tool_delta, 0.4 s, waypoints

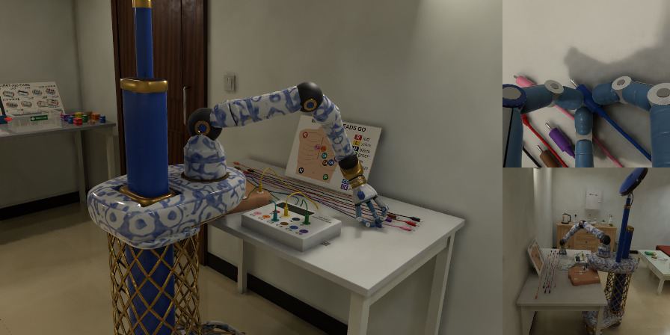R 460 606 1416, 41 81 -42, -56 58 59, 12, tips 0 -12 130, 15 7 134, -14 5 132. Base. Camera 614, 1 28 96, 100 -3 0

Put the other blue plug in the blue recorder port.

R500500500500500500514t500492502i503503499m493508501 B500500500
